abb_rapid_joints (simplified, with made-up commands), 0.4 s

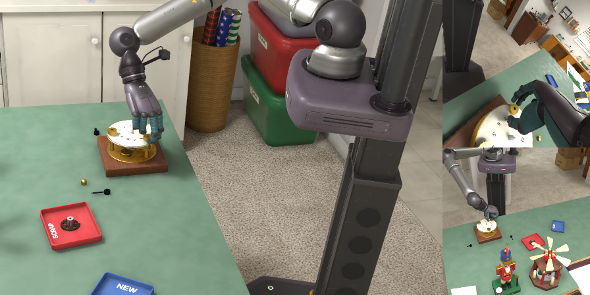R joints 46 90 66 83 132 -73 73, 482 19 98, 1 0 -100, -64 77 0, 29, tips 15 25 124, 24 69 125, 7 69 125, -10 40 66, -21 39 60. Torso joints 848. Base. Camera 260 1416 977, 2 -84 -54, -99 -9 11
MoveAbsJ [45.6,89.7,66.4,83.1,132.0,-72.8,72.9], v10, fine, tool0;
g_MoveTo 28.9;
Set_thumb [15.0,25.0,124.1];
Set_index [23.9,68.7,125.3];
Set_middle [6.6,68.9,125.3];
Set_ring [-9.6,40.1,66.0];
Set_little [-21.1,39.0,59.8];
Set_torso [848.1];
Set_base [0.0,0.0,0.0];

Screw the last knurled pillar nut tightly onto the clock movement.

MoveAbsJ [28.8,87.0,62.7,76.9,120.4,-95.0,32.1], v200, fine, tool0;
g_MoveTo 29.3;
Set_thumb [15.2,25.0,124.1];
Set_middle [6.6,68.8,125.3];
Set_ring [-9.6,40.4,65.4];
Set_little [-20.9,38.9,59.8];
Set_torso [844.7];
